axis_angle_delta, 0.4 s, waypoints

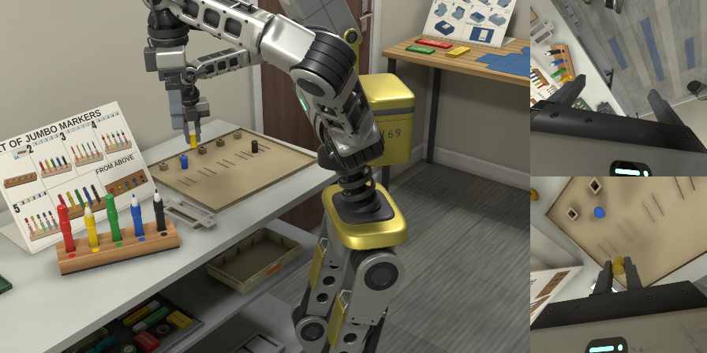R 372 -437 144, -2 -4 -100, -99 -16 2, 21. L 390 259 517, 0 0 -100, 0 100 0, 110. Base. Camera 361 1324 935, -10 -88 -47, -99 14 -4

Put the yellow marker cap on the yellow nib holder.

right position: 7.7 10.3 2.5; rotation: 0.04 -0.10 0.99 28.4; gripper: 0.0
left position: 0.0 0.0 0.0
base: 0.0 0.0 0.0
